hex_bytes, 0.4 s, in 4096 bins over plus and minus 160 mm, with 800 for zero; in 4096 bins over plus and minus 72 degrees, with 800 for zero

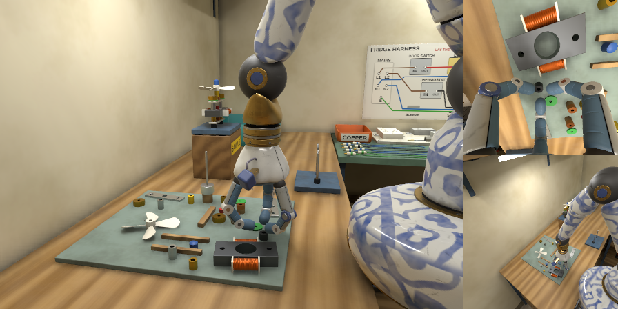R 47 260 531, 0 100 0, -66 0 75, 21, tips 0 -19 133, 16 9 132, -16 9 133. Base. Camera 290, 0 24 97, 100 1 0

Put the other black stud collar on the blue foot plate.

803802807800800800D9A800800800800800800800800800800800800
